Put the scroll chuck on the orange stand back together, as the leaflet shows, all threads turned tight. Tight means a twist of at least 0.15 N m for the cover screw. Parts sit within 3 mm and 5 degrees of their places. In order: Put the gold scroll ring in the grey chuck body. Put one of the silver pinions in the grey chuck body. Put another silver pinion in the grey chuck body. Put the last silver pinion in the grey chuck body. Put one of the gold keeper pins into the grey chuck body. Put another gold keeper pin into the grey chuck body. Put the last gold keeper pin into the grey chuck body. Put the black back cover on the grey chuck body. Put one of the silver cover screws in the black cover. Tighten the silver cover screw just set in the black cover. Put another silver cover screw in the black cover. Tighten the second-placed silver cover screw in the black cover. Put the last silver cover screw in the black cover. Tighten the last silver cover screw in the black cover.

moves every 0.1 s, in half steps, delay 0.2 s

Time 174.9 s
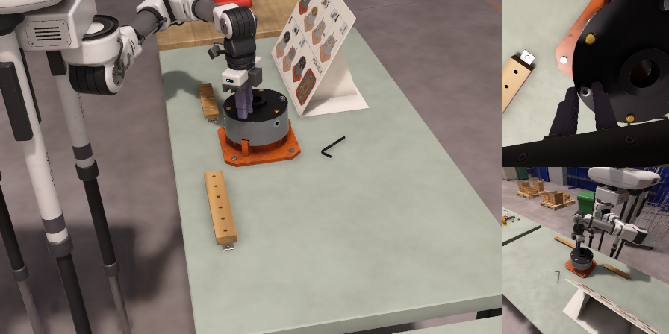C533 R484714635500600500547500588019e435670710

R500500500500408500500
R500500500500386500500
R500500500500384500500
R500500500498384499500
R500500500498382499500
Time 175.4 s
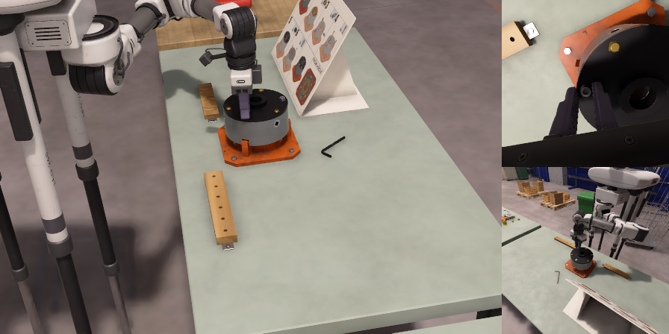C533 R484714635500600501482499598019e434664710

R500500500499382502500
R500500500499382502500
R500500500500382500500
R498500499501382498500
R498500499498382499500
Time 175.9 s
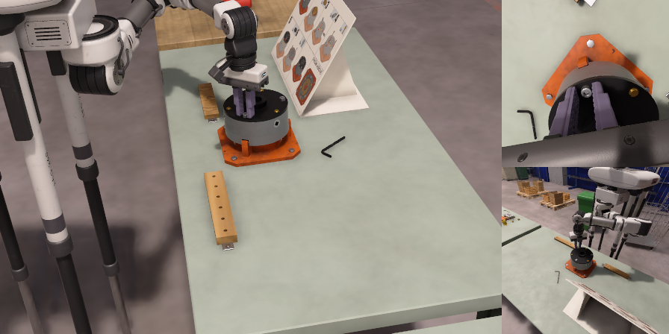C533 R484715635499600500404499529019e432654709

R500500500498384499500
R502500501500384500500
R500498500500382500500e498486496
R500498500500382500500
R500500500500382500500e501506503
